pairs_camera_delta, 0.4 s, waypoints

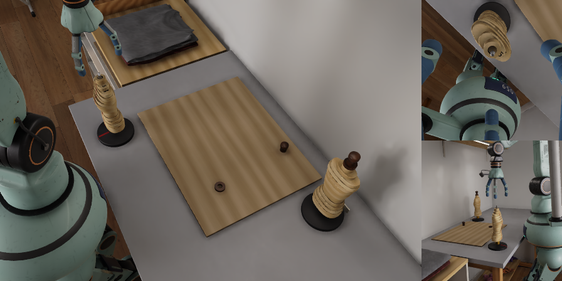R -306 -225 953, -2 60 80, 72 57 -41, 112, tips 0 -65 151, 56 32 152, -55 32 151. Base. Camera 961, 2 -60 -80

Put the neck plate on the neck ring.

position x=+0 y=+0 z=+0 grip=+30 thumb thumb_x=+0 thumb_y=-17 thumb_z=-5 index index_x=+16 index_y=+9 index_z=-6 middle middle_x=-16 middle_y=+9 middle_z=-5 | base forward=+0 left=+0 turn_left=+0.0
